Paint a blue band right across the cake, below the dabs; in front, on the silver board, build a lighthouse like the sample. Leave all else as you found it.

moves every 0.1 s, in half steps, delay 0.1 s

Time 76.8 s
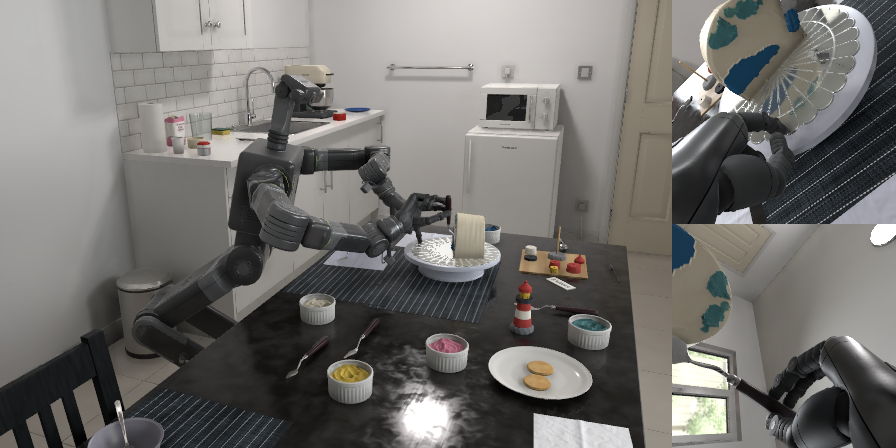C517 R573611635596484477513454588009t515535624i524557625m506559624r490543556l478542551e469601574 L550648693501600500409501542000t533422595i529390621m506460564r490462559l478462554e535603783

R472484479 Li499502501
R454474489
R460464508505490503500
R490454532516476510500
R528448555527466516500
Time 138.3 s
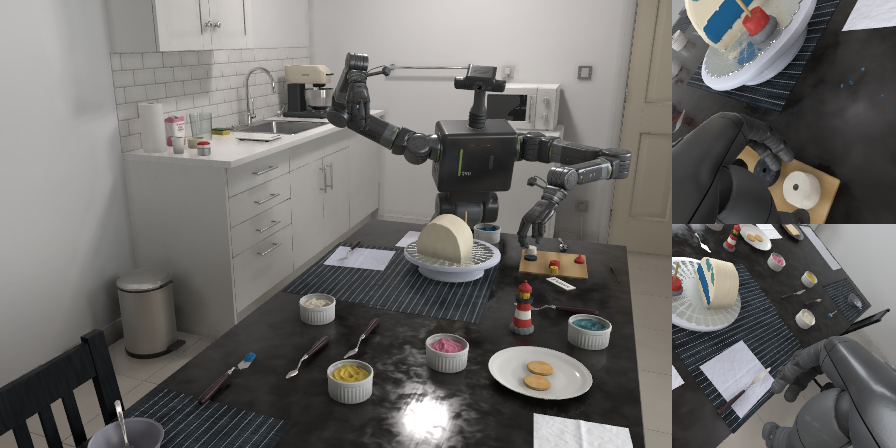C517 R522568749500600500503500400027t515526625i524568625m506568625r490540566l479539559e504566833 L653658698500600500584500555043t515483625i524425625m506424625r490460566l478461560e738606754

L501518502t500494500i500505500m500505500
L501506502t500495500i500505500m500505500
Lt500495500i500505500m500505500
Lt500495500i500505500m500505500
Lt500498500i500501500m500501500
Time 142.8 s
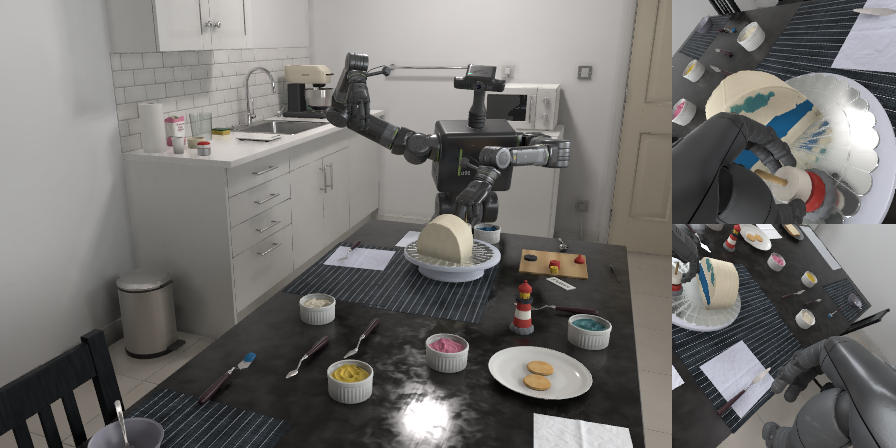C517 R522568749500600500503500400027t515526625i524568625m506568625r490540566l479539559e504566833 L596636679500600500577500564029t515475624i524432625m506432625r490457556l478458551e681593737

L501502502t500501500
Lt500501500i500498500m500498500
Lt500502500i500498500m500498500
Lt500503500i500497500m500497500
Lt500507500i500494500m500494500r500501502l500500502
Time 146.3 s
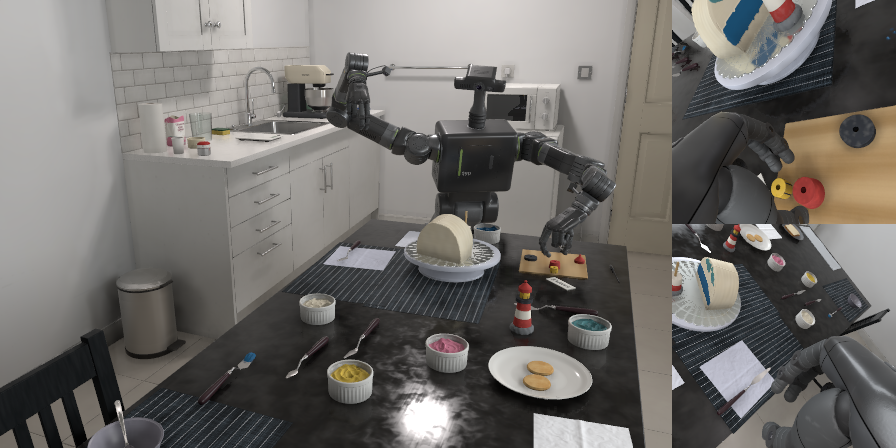C517 R522568749500600500503500400027t515526625i524568625m506568625r490540566l479539559e504566833 L661653665500600500598500520042t515482624i524425625m506425625r490460566l479461560e708608740

L501538502t500495500i500505500m500505500
L501526502t500495500
L501514502t500495500i500505500m500505500
Lt500496500i500505500m500505500
Lt500496500i500505500m500505500
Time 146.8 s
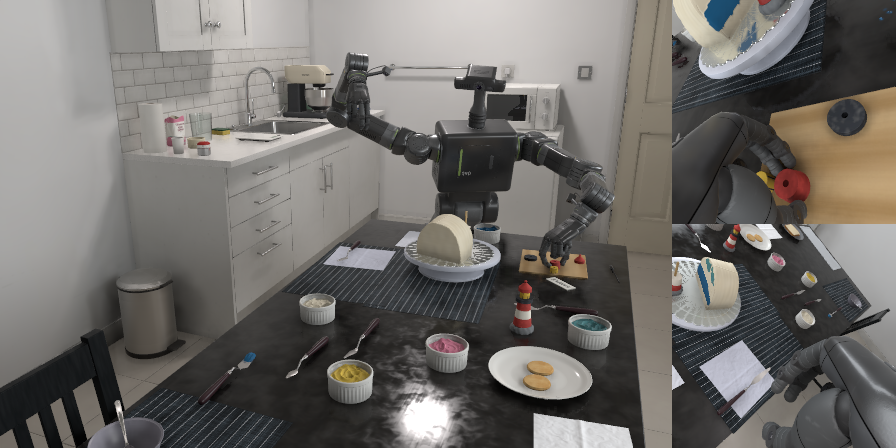C517 R522568749500600500503500400027t515526625i524568625m506568625r490540566l479539559e504566833 L661661665500600501598500519028t515475624i524432625m506432625r490460566l479461560e707611740

Lt500496500i500505500m500505500
Lt500501500i500503500m501500500
Lt500495499i500501499m500501499r500500499l500500499
Lt501490498i499502499m500503499r500500497l500500497
L503486503t501488497i499503499m499504498
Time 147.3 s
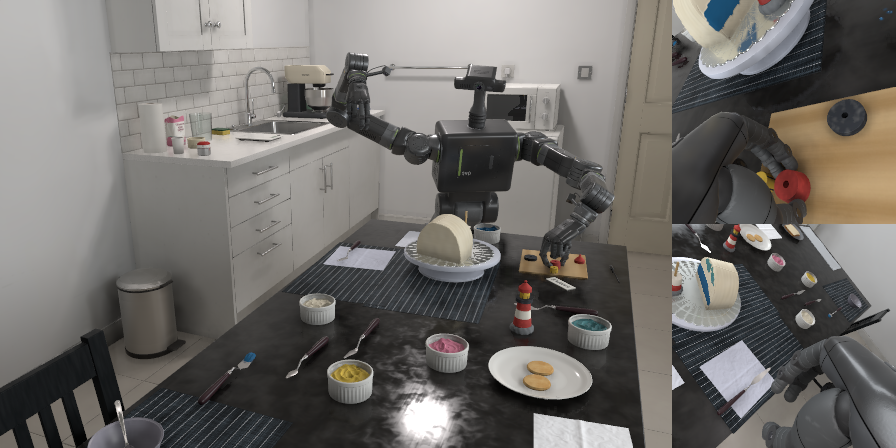C517 R522568749500600500503500400027t515526625i524568625m506568625r490540566l479539559e504566833 L661661665500600500598500519025t515474624i524434625m507434625r490460565l479461559e707611740

L503466503t501492498m500504499r500500497l501500497
L494440502498498501500i499505499m500505498r500500497l501499498
L476422502498494501500m500505499r500500497l501499498
L447414506500488500500r500500497l500500498
L417418507500482500500
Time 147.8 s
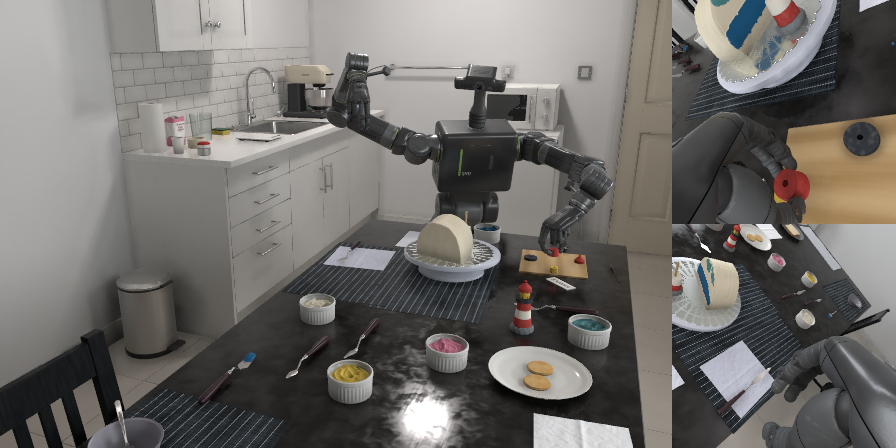C517 R522568749500600500503500400027t515526625i524568625m506568625r490540566l479539559e504566833 L656646665500600500597500523024t515474624i523435625m506434625r490460561l479460555e707605739

L395422513500478500500t500492498i500504499r500500497l500500498
L388424516500476500500e458452494
L391426519500476500500
L390428525498476501500r499499499l500499499
L387434530498474501500
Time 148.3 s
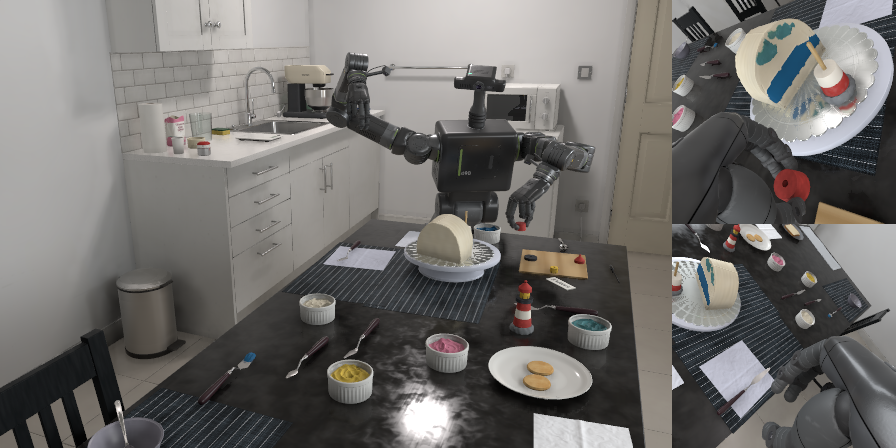C517 R522568749500600500503500400027t515526625i524568625m506568625r490540566l479539559e504566833 L628628669500600500591500542024t515473624i524435625m506434625r490460558l479460553e696593737

L389436533500474500500
L389440536500474500500r500498499l500499499e427448507
L396446538500476500500
L415460536498480501500
L442480528498486501500
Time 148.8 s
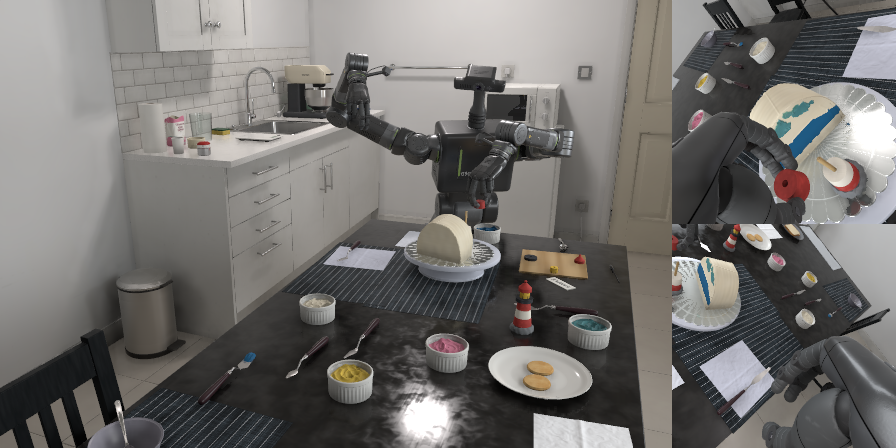C517 R521568749500600500503500400027t515526625i524568625m506568625r490540566l479539559e504566833 L600614677500600500580500560024t515473624i524435625m506434625r490458557l478458551e679582739

L469502516498492501500
L486516509
L497518505
hold
hold
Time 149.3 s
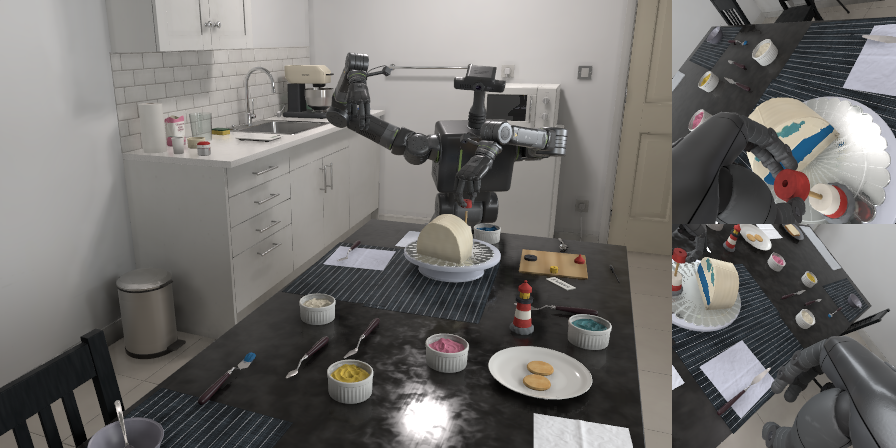C517 R522568749500600500503500400027t515526625i524568625m506568625r490540566l479539559e504566833 L596617679500600500577500563024t515473624i524435625m506434625r490458557l478458551e677583739

hold
hold
L503502500
L503506500500498500500
L503512500
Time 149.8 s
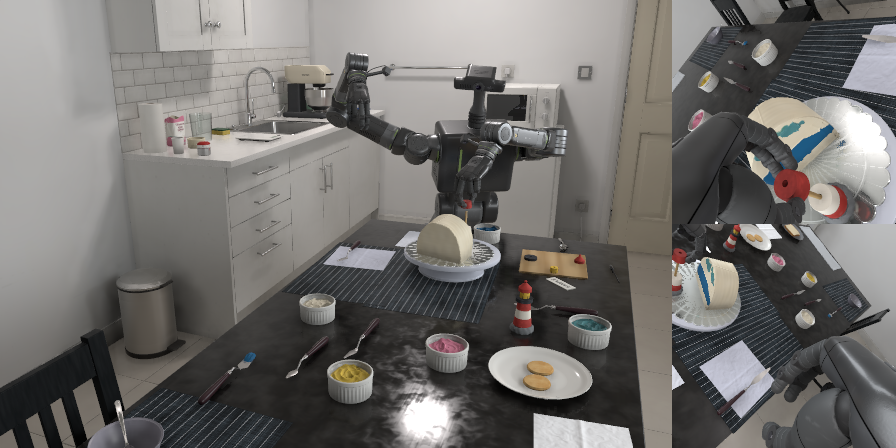C517 R522568749500600500503500400027t515526625i524568625m506568625r490540566l479539559e504566833 L596617679500600500577500563024t515473624i524435625m506434625r490458557l478458551e678583739

L501516502
L501522502
L503526503
L504536502
L504544502e505516496
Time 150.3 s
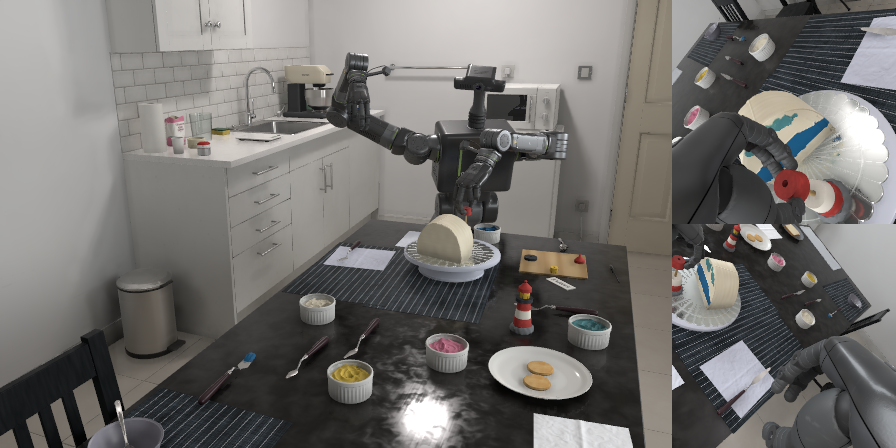C517 R522568749500600500503500400027t515526625i524568625m506568625r490540566l479539559e504566833 L596624679500600500577500564024t515473624i524435625m506434625r490458557l478458551e679587738

L501542502
L501530502t501494499i499503499m500503499
L501520502t500498500i500501500m500501500
L503510503t500501500i500499500m500499500
Lt500501500i500498500m500498500
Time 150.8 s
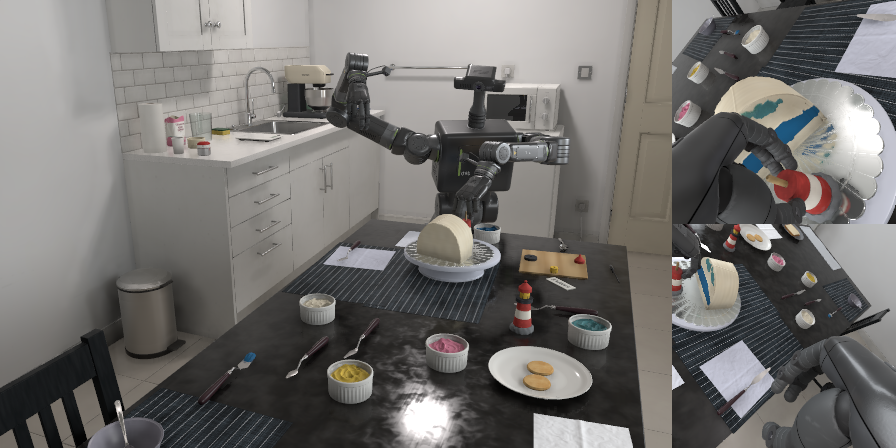C517 R522568749500600500503500400027t515526625i524568625m506568625r490540566l479539559e504566833 L596632679500600500577500564025t515474624i524434625m506434626r490458557l478458551e680590738

Lt500502500i500498500m500498500
Lt500502500i500497500m500497500
Lt500505500i500494500m500494500r500501501l500501501
Lt500505500i500493500m500493500r500501504
L501490502l501503503
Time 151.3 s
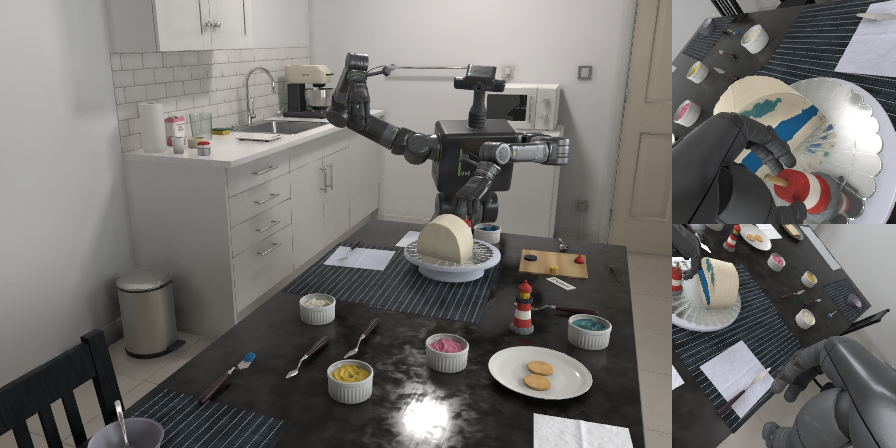C517 R522568749500600500503500400027t515526625i524568625m506568625r490540566l479539559e504566833 L596632679500600500577500564034t515478624i524429625m506428626r490458557l478459552e680590738

L501472502r500501503l501502506
L503448503r500502504
L503422503
L511414501t500503500i500497500m500497500r500501503l500500502
L536436499t500505500i500496500m500496500r500500502
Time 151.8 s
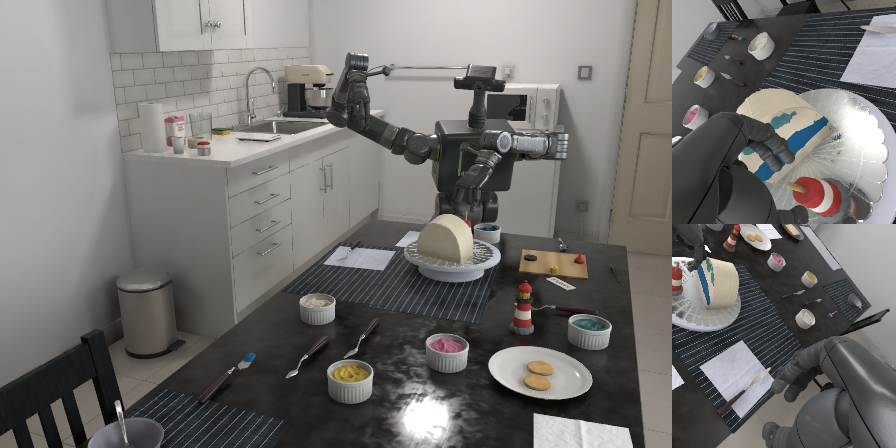C517 R522568749500600500503500400027t515526625i524568625m506568625r490540566l479539559e504566833 L596618679500600500577500564042t515481624i524425625m506424626r490461564l479461558e678584739

L564478498l500500501e553488497
L592524498r500499501e589510493
L608556500r500499501e607530496
L612576505e608542500
L609578508
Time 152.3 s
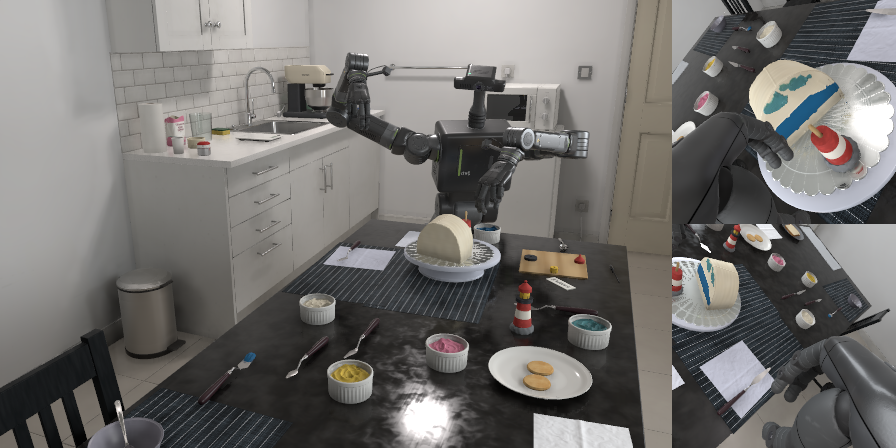C517 R522568749500600500503500400027t515526625i524568625m506568625r490540566l479539559e504566833 L619625678500600499577501564049t514486624i524422625m507421626r490460566l478461559e701587739

L604578514
L602576516
L596576518
L588570517e571534529
L565552515
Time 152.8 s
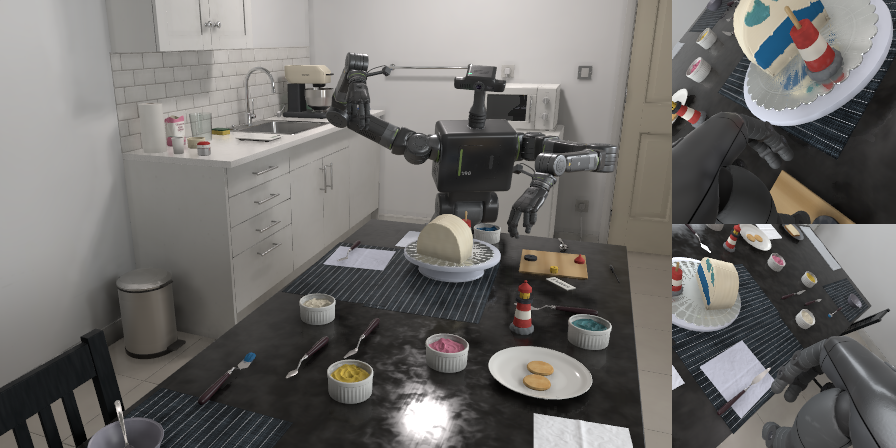C517 R522568749500600500503500400027t515526625i524568625m506568625r490540566l479539559e504566833 L644645682500600499577501564050t515486624i524422625m506421626r490460566l478461559e724599745

L543534511
L519516507
L507504502502500499500
hold
L501496502
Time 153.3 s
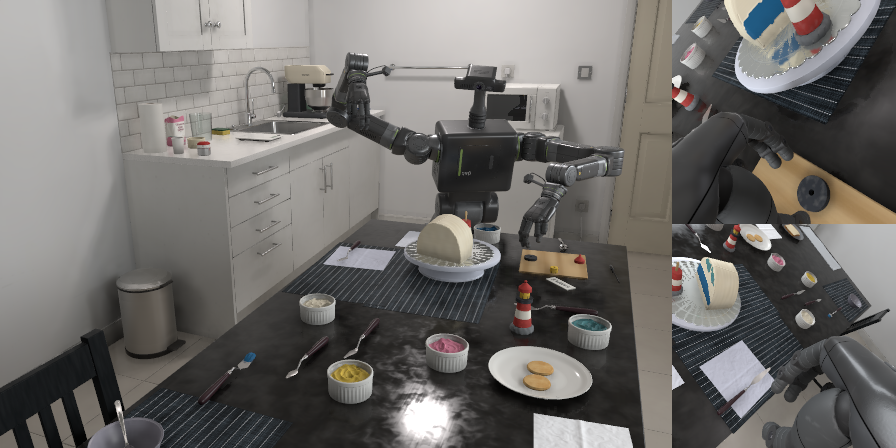C517 R522568749500600500503500400027t515526625i524568625m506568625r490540566l479539559e504566833 L649650683500600500577500564050t515486624i524421625m506421626r490460566l478461559e728601747

hold
L503506503
L501522502
L501538502
L501546502t500498500i500501500m500502500
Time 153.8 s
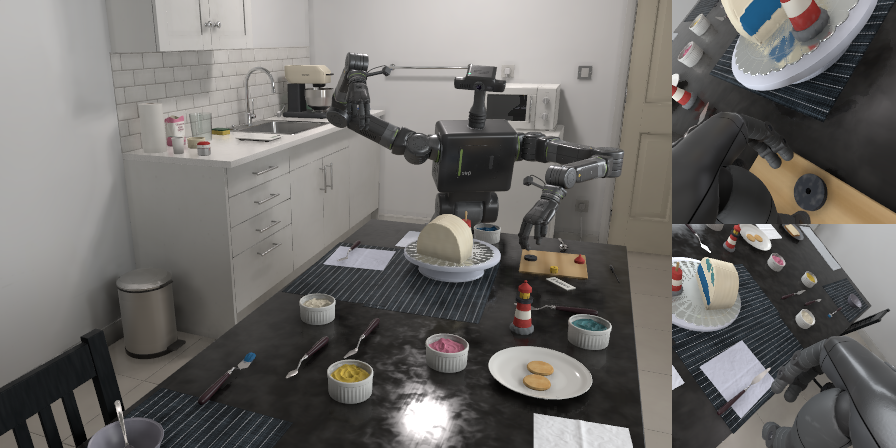C517 R522568749500600500503500400027t515526625i524568625m506568625r490540566l479539559e504566833 L649654683501600500577499564050t515486624i524421625m506421626r490460566l478461559e728603747

L503540503t500495500i500505500m500506500
L501532504
L500516503t500495500i500505500m500506500
Lt500496500i500505500m500506500
Lt500496500i500505500m500506500
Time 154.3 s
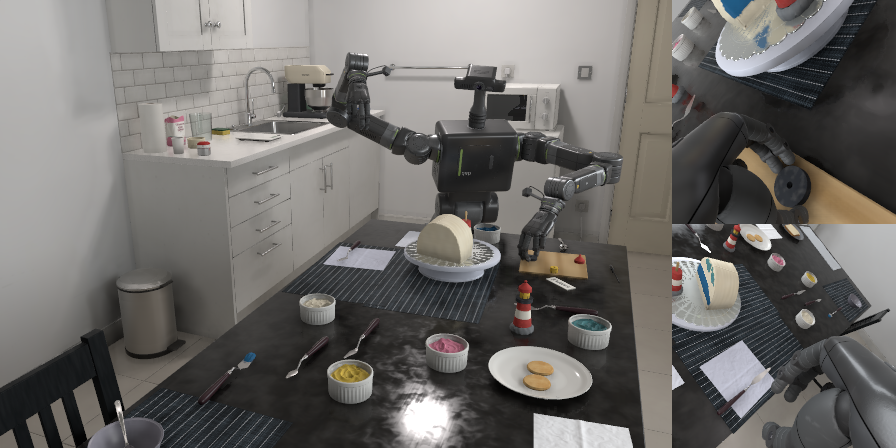C517 R522568749500600500503500400027t515526625i524568625m506568625r490540566l479539559e504566833 L649661684500600500577500564037t515480624i524428625m506429626r490460566l478461559e728607748

Lt500496500i500505500m500506500
Lt500501500i500505500m500501499
Lt500498500i500501500m500502499
Lt501493499i499501500m500504499
L503492500t501488498i499502499m500505499r500500497l501500497
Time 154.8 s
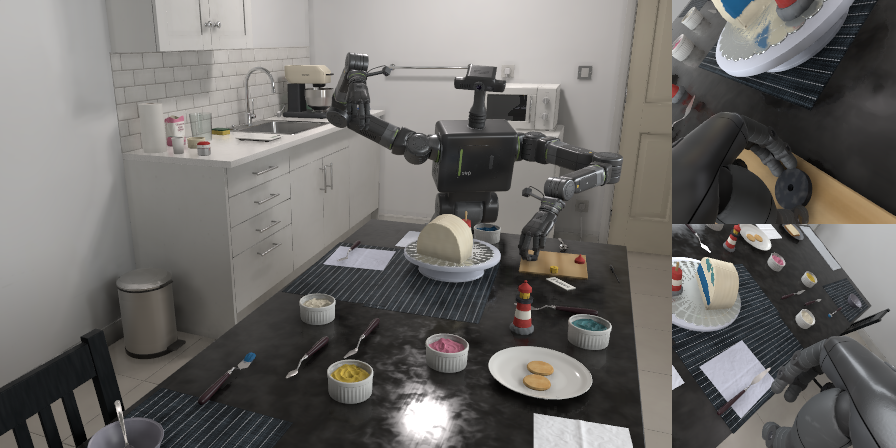C517 R522568749500600500503500400027t515526625i524568625m506568625r490540566l479539559e504566833 L649661684500600500577500564034t515481625i524432626m507431626r490460566l478461559e728607748

L503474500t501489498
L497448500i500505499m500506498r500500497e497472497
L481424496r500500497l501499497e484460490
L458410491e462454480
L430408483i499504499r500500497e434454469
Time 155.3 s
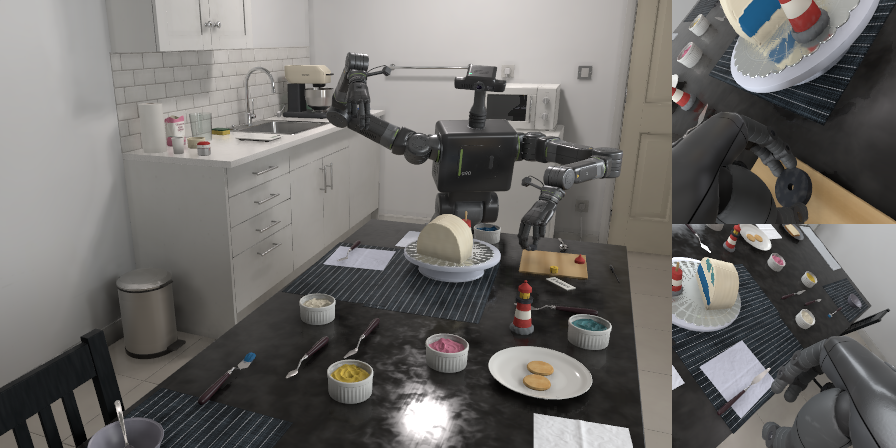C517 R522568749500600500503500400027t515526625i524568625m506568625r490540566l479539559e504566833 L646650683500600500577500564032t515479625i524432625m507431626r490460561l479460555e727602747

L409408480m499506498r500500497l500500498e418454468
L396412483e403454469
L395414487e396454476
L391416492r499499499l500499499e389454484
L391422498498500501500e386458492
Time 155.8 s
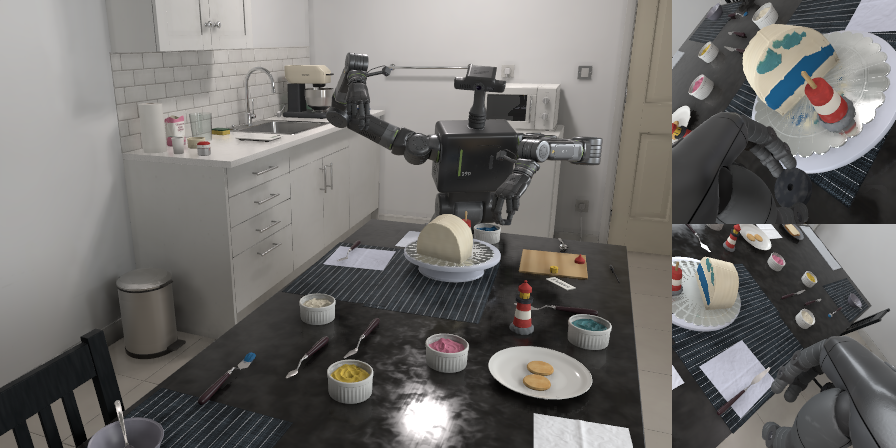C517 R522568749500600500503500400027t515526625i524568625m506568625r490540566l479539559e504566833 L622628678501600501577499564032t515479625i523432625m506432626r491460558l479460553e706591739

L393432504e388462501
L404444508t500490498r500499499l500499499
L428466508
L453486506
L480508504r500498499
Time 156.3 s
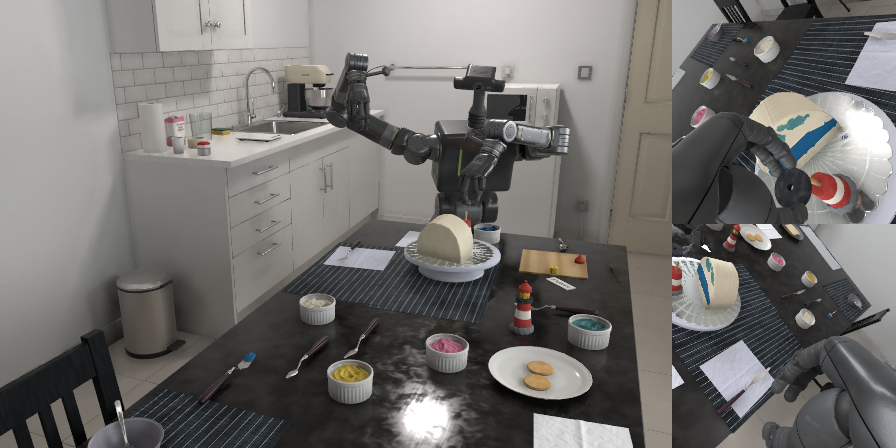C517 R521568749500600500503500400027t515526625i524568625m506568625r490540566l479539559e504566833 L598615679500600500577499564032t515479624i523432625m506431626r490458557l478458551e680582739

L494516502
L501512502
hold
L503498503
L503498503
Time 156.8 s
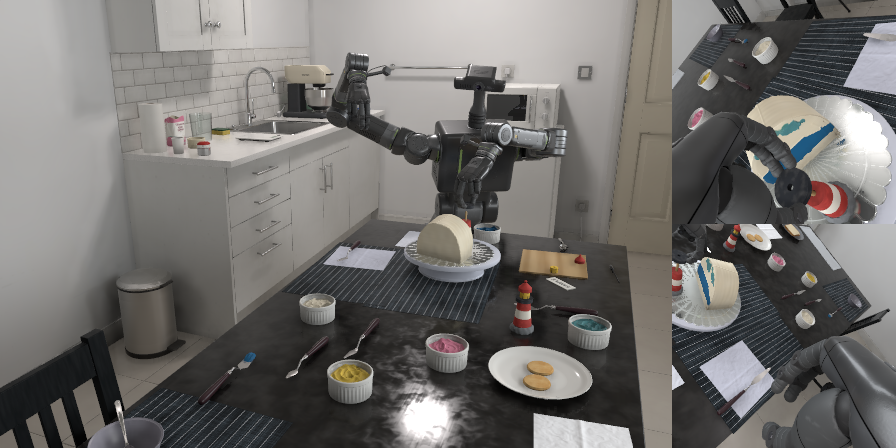C517 R522568749500600500503500400027t515526625i524568625m506568625r490540566l479539559e504566833 L596617679500600500577500564032t515479624i523432625m506431626r490457556l478458551e677583739

hold
hold
L500502503
L498506501
L498512501
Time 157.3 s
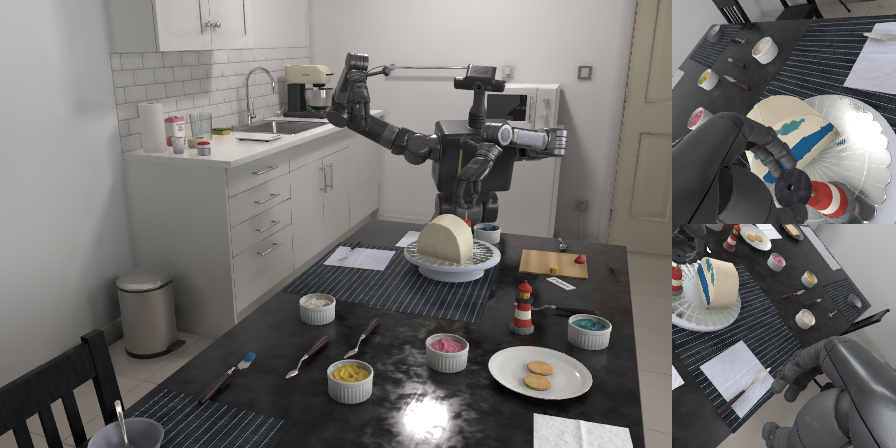C517 R522568749500600500503500400027t515526625i524568625m506568625r490540566l479539559e504566833 L596618679500600500577500564032t515479624i523432625m506431626r490457556l478458551e677584739

L501518502
L503524503
L503526503
L501528502
L501528502t499493499i500503499m500504499
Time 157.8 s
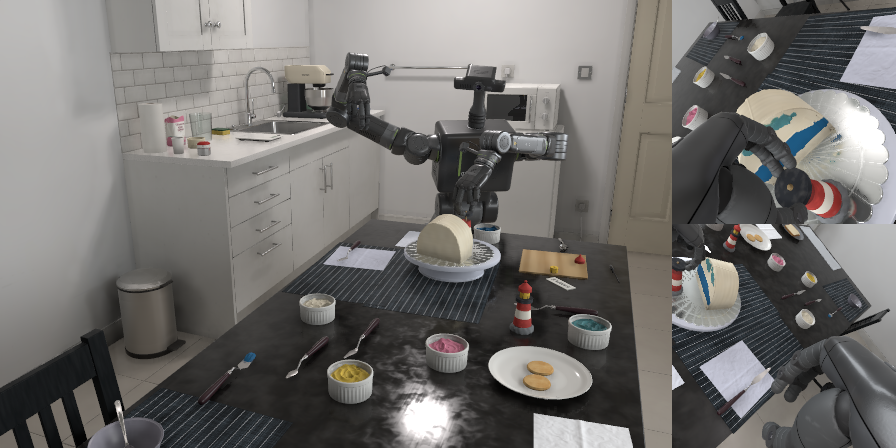C517 R522568749500600500503500400027t515526625i524568625m506568625r490540566l479539559e504566833 L596625679500600500577500564032t515479624i523432625m506431626r490457556l478458551e678587738

L501520502t500498500i500501500m500501500
Lt500501500i500499500m500499500
L503500503t501501500i500498500m500499500
Lt500501500i500498500m500498500
Lt500502500i500497500m500498500
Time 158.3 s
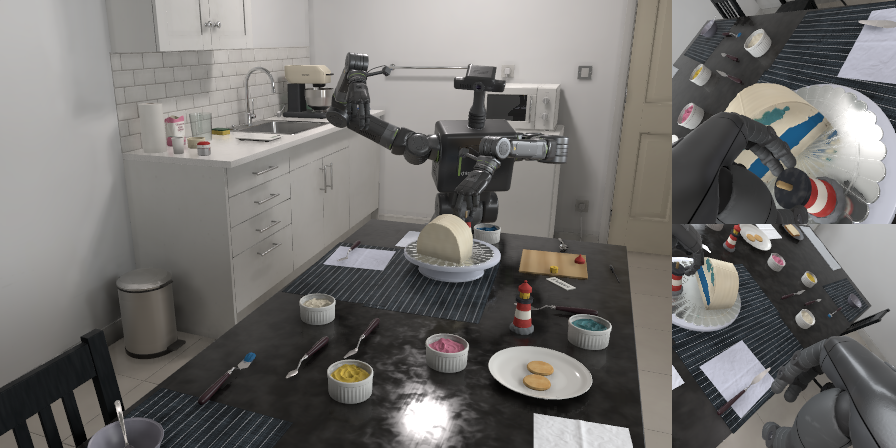C517 R522568749500600500503500400027t515526625i524568625m506568625r490540566l479539559e504566833 L595628679500600500577500564036t515481625i524430625m506430626r490457556l478458551e678589738

Lt500505500i500493500m500493500r500501501l500501501
Lt500506500i500492500m500492500r500500503l500502504
L501494502t500503500r500502506l500501503
L503480503i500497500m500497499r500501503l501501505e494486502
L503460503r500503504l501501504e491474505
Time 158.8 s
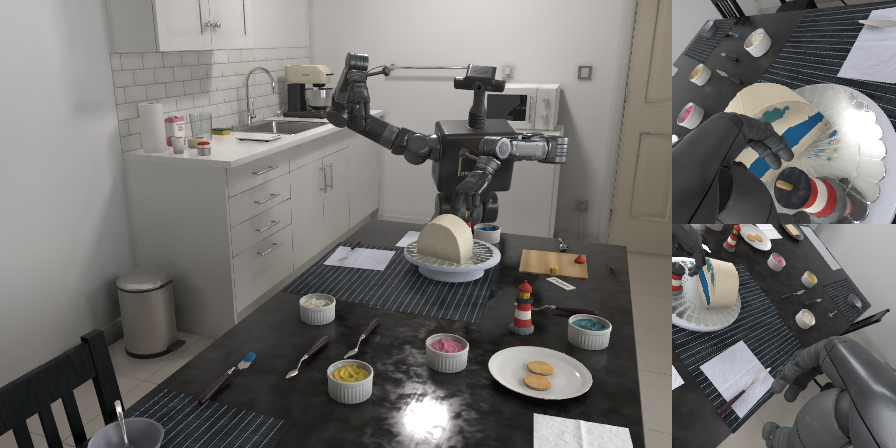C517 R522568749500600500503500400027t515526625i524568625m506568625r490540566l479539559e504566833 L596627679500600500577500564049t514486625i524422625m506421626r490459561l478460555e678588738

L504432502r500502504l501501504e486464509
L508420501t501496500i500503500m500503500r500501505l500500503e486462512
L537446487t501494500i500505500m500505500
L566488470i500505500
L592530457t500495500i500505500m500505500
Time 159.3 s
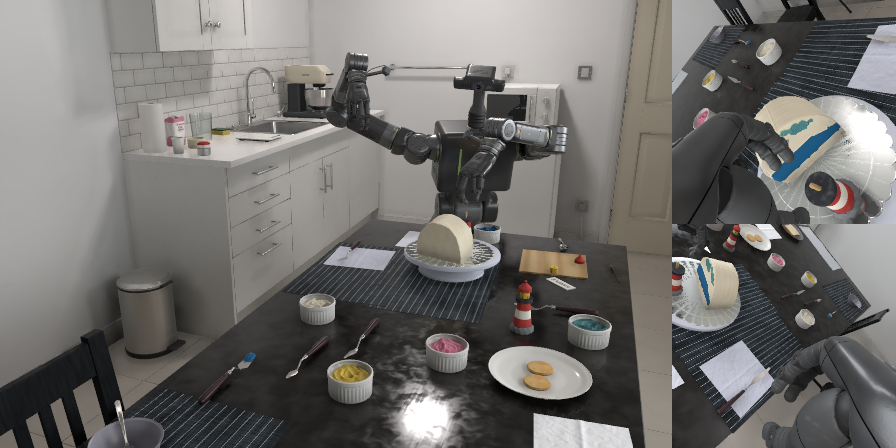C517 R521568749500600500503500400027t515526625i524568625m506568625r490540566l479539559e504566833 L602615676500600500577500564040t515481625i524426625m506425625r490460566l479461560e680582739

L600548454t500499500i500501500m501500500
L603558457t500495499i500503500m500502500r500500499l500500499
L600558460t500498500m500502500r500499500l501500500e560536496
L598558464500502500500t500497500m500502500e551534499
L601560467t500493499i500504499m500504499r500500498l500500499e551538501
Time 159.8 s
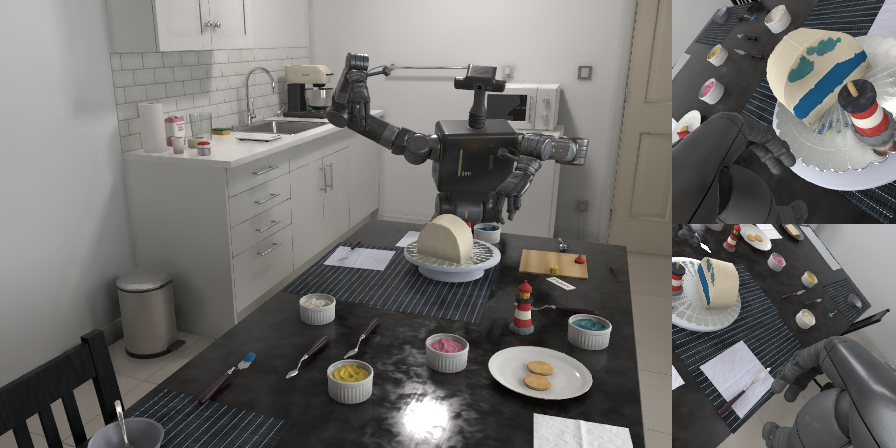C517 R522568749500600500503500400027t515526625i524568625m506568625r490540566l479539559e504566833 L625628665500600500577500564033t515477624i524429625m506428625r490460566l479461559e694590738

L602564469t499500500i500499500m500501500r500501500l500501500e551542504
L600566473i500499500e545540507
L594562475r500500501l500500501e538538507
L585554480t500502500e531534508
L566544486e521528506
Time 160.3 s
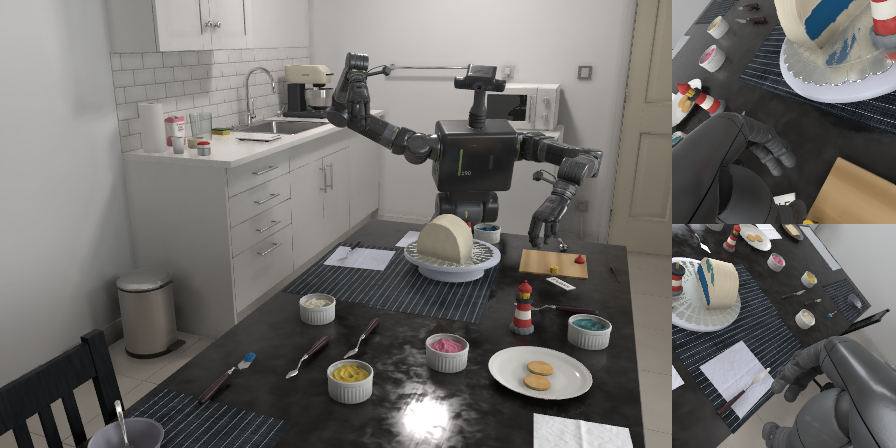C517 R522568749500600500503500400027t515526625i524568625m506568625r490540566l479539559e504566833 L652646657500600500578500563032t515476624i524430625m506430625r490460566l479461560e708602739

L546528490
L523514496
hold
hold
hold
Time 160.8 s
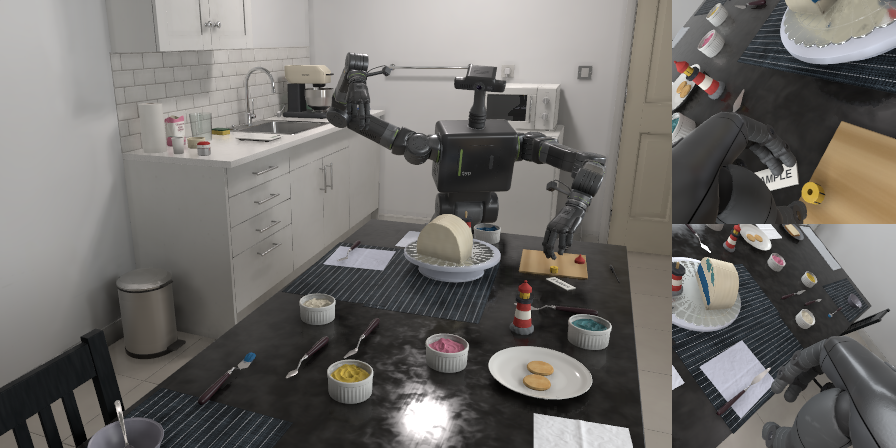C517 R522568749500600500503500400027t515526625i524568625m506568625r490540566l479539559e504566833 L658650656500600500577500563032t515477624i524430625m506430625r490460566l479461560e710604740

hold
L503510503
L501526504
L502540506
L503544503t500497500i500502500m500502500
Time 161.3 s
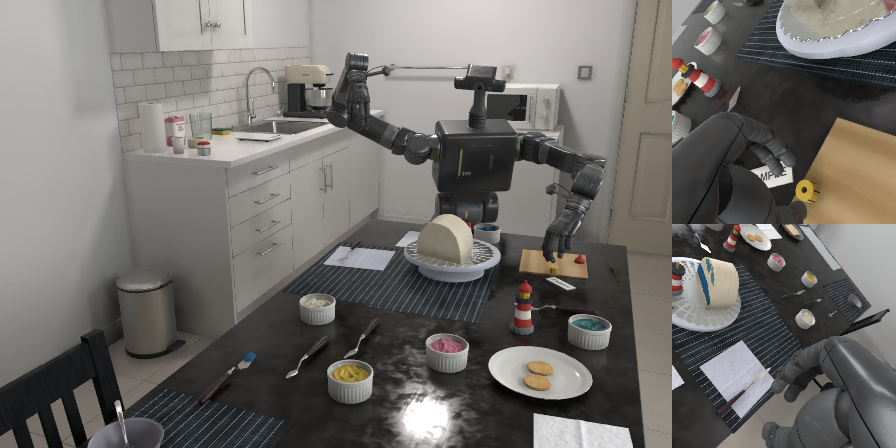C517 R522568749500600500503500400027t515526625i524568625m506568625r490540566l479539559e504566833 L658655656500600500577500563032t515477624i524430625m506430625r490460566l479461560e710607740

L503538503t500495500i500504500m500504500
L501526502i500504500m500504500
L500512503t500496500i500504500m500504500
Lt500496500i500504500m500504500
Lt500496500i500504500m500504500
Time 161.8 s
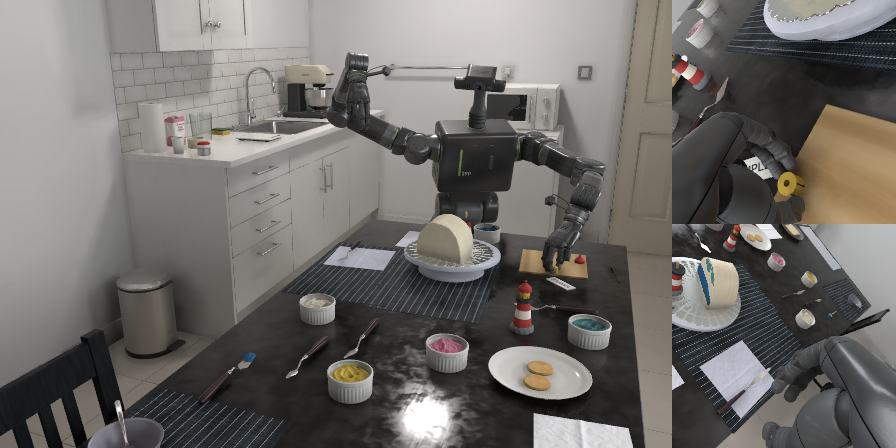C517 R522568749500600500503500400027t515526625i524568625m506568625r490540566l479539559e504566833 L658661656500600500577500563021t515471624i524435625m506435625r490460566l479461560e710611740

Lt500496500i500505500m500505500
Lt500496500i500505500m500505500
Lt500501500i500505500m500499500
Li500505500
L503488500t500495499i500501500m500503499l500500499
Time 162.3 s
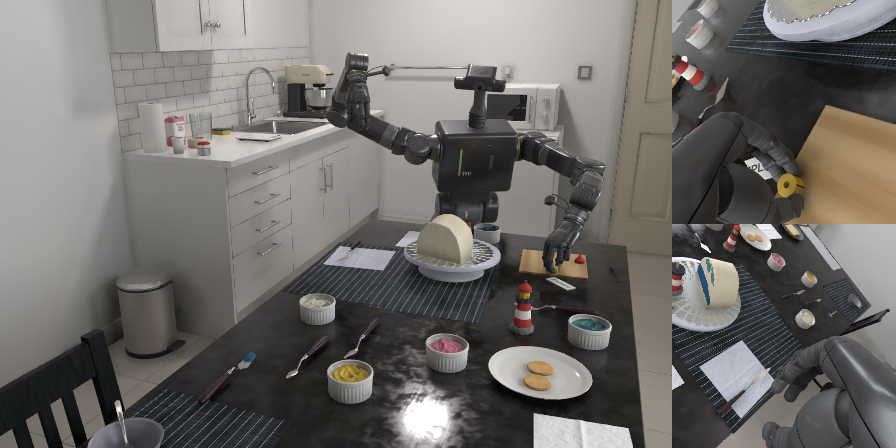C517 R522568749500600500503500400027t515526625i524568625m506568625r490540566l479539559e504566833 L658661656500600500577500563016t515470625i524441626m506437626r490460566l479461560e710611740

L503468500t501488497i499502498m500506498r500499498l500500498
L491442502t501490498i499501499m500505499r500500497l501500497
L475422505t501493498r500500497e490456495
L449414511500498500500t501492498i499503499r500500497l501499497e478450492
L422416519t501491498i499504499m499505498r500500497e464452491
